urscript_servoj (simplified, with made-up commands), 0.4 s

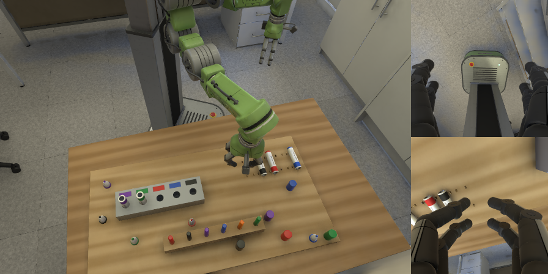R joints 50 -1 86 26 113 160 -128, 374 -526 113, -3 12 -99, -99 -16 1, 24, tips 19 -20 146, 18 20 146, -18 20 147, -18 -20 147. L joints -24 -41 91 66 113 156 -133, 384 59 79, 0 0 -100, 0 -100 0, 126, tips 18 74 147, 18 -74 147, -18 -74 147, -18 74 147. Torso joints 651. Base. Camera 354 -933 831, -13 53 -84, 96 26 2
right: servoj([0.8735, -0.0134, 1.4931, 0.4517, 1.9761, 2.7900, -2.2324])
right: rq_move(206)
right: set_thumb([0.019, -0.020, 0.146])
right: set_index([0.018, 0.020, 0.146])
right: set_middle([-0.018, 0.020, 0.147])
right: set_ring([-0.018, -0.020, 0.147])
left: servoj([-0.4252, -0.7131, 1.5896, 1.1455, 1.9688, 2.7267, -2.3183])
left: rq_move(0)
left: set_thumb([0.018, 0.074, 0.147])
left: set_index([0.018, -0.074, 0.147])
left: set_middle([-0.018, -0.074, 0.147])
left: set_ring([-0.018, 0.074, 0.147])
set_torso([0.651])
set_base([0.000, 0.000, 0.0000])

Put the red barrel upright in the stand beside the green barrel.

right: servoj([0.7166, 0.2962, 1.2298, 0.2321, 2.1218, 2.7161, -2.2401])
right: rq_move(205)
right: set_thumb([0.019, -0.020, 0.147])
right: set_middle([-0.018, 0.020, 0.146])
right: set_ring([-0.018, -0.020, 0.146])
left: servoj([-0.4250, -0.6981, 1.5455, 1.1714, 1.9768, 2.7180, -2.3107])
set_torso([0.658])
set_base([0.000, 0.000, 0.0005])
